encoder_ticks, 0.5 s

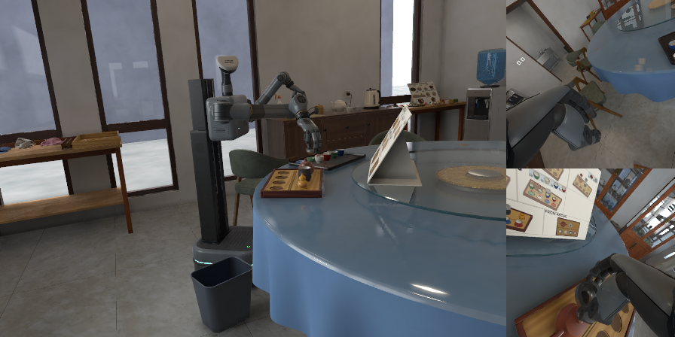R joints 54 85 -55 110 55 -89 97, 595 -416 910, 0 0 -100, 54 -84 0, 51, tips 16 12 124, 26 79 124, 6 81 125, -13 42 57. L joints -17 68 60 118 80 -100 10, 375 553 1046, 0 0 -100, -99 -11 0, 22, tips 17 -28 123, 25 -66 125, 6 -66 124, -13 -40 67. Torso joints 528. Base. Camera 820 -2041 1212, -29 93 -23, 96 29 -7
2665,3010,1426,3298,2676,1034,3150,51,16,12,124,26,79,124,6,81,125,-13,42,57,1851,2822,2729,3387,2961,911,2161,22,17,-28,123,25,-66,125,6,-66,124,-13,-40,67,528,0,0,2048

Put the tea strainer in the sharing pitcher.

2630,3088,1425,3227,2712,1073,3156,36,17,25,123,26,73,124,6,73,124,-13,41,58,1853,2827,2731,3383,2965,907,2162,22,17,-28,123,25,-66,125,6,-67,124,-13,-40,67,524,0,0,2048
